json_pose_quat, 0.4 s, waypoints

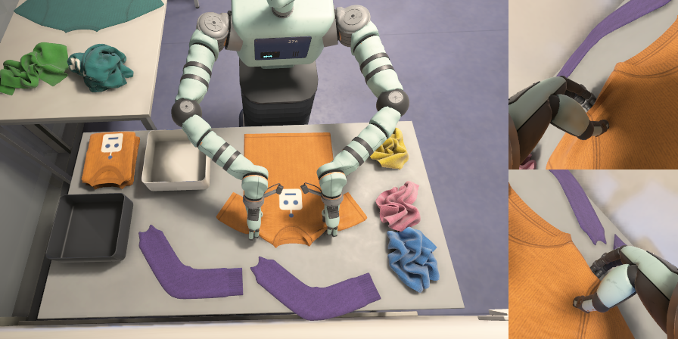R 698 -114 773, 0 0 -100, 98 -18 -1, 43, tips 13 12 105, 18 66 105, 4 68 105. L 700 121 773, 0 0 -100, -99 -17 0, 25, tips 13 -23 104, 17 -60 105, 4 -59 105. Base. Camera 965 -98 1797, -42 -1 -91, 3 100 -3
{"right": {"position": [0.698, -0.114, 0.773], "rotation": [0.002, -0.768, -0.641, 0.002], "gripper": 0.043, "thumb": [0.013, 0.012, 0.105], "index": [0.018, 0.066, 0.105], "middle": [0.004, 0.068, 0.105]}, "left": {"position": [0.700, 0.121, 0.773], "rotation": [0.000, -0.766, 0.643, -0.001], "gripper": 0.025, "thumb": [0.013, -0.023, 0.104], "index": [0.017, -0.060, 0.105], "middle": [0.004, -0.059, 0.105]}, "base": [0.000, 0.000, 0.000]}

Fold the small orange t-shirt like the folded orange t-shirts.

{"right": {"position": [0.698, -0.115, 0.771], "rotation": [0.000, -0.768, -0.640, 0.001], "gripper": 0.009, "thumb": [0.014, 0.033, 0.101], "index": [0.018, 0.053, 0.104], "middle": [0.004, 0.058, 0.103]}, "left": {"position": [0.701, 0.121, 0.771], "gripper": 0.044, "thumb": [0.013, -0.009, 0.105], "index": [0.017, -0.067, 0.106], "middle": [0.004, -0.066, 0.106]}}
